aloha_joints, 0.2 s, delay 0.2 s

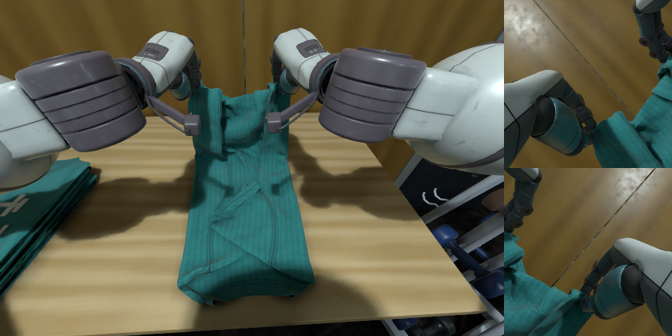R joints 121 53 -77 140 15 -81 72, 706 -96 253, 71 0 -70, 69 21 70, 0, tips 22 52 153, 30 73 154, 6 65 156. L joints 115 55 -70 140 15 -79 68, 706 106 251, 71 -2 -71, -69 21 -69, 0, tips 22 -51 152, 30 -70 155, 6 -67 153. Torso joints 278. Base. Head -3 44. Camera 260 -4 431, 72 -4 -70, -5 -100 0
[2.009, 0.953, -1.225, 2.450, 0.266, -1.380, 1.191, 0.00, 0.022, -0.051, 0.152, 0.030, -0.070, 0.155, 0.006, -0.067, 0.153, 2.119, 0.929, -1.344, 2.448, 0.256, -1.420, 1.254, 0.00, 0.022, 0.052, 0.153, 0.030, 0.073, 0.154, 0.006, 0.065, 0.156, 0.278, 0.000, 0.000, 0.000, -0.052, 0.769]

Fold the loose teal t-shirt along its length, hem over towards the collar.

[2.029, 0.954, -1.203, 2.448, 0.306, -1.385, 1.176, 0.00, 0.022, -0.059, 0.149, 0.029, -0.062, 0.152, 0.006, -0.067, 0.153, 2.139, 0.928, -1.320, 2.443, 0.296, -1.424, 1.238, 0.00, 0.023, 0.066, 0.148, 0.030, 0.065, 0.151, 0.006, 0.058, 0.152, 0.278, 0.000, 0.000, 0.000, -0.052, 0.770]
